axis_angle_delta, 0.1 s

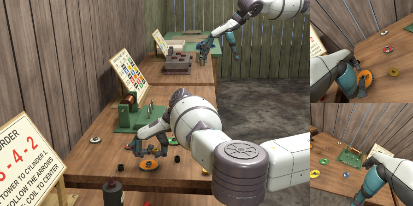R 618 -315 1170, 0 0 -100, 100 0 0, 119, tips 21 -14 152, 30 130 154, 6 130 155. L 802 168 887, 5 2 -100, -92 -39 -5, 21, tips 24 -29 133, 25 -87 134, 8 -55 92. Camera 427 1154 1483, 31 -89 -34, -95 -32 -4

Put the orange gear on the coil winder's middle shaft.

right position: 0.0 0.0 0.0
left position: 0.0 0.1 -0.6; gripper: 1.7; thumb: 0.0 -0.5 -0.1; index: 0.1 0.5 -0.1; middle: 0.0 0.0 -0.2
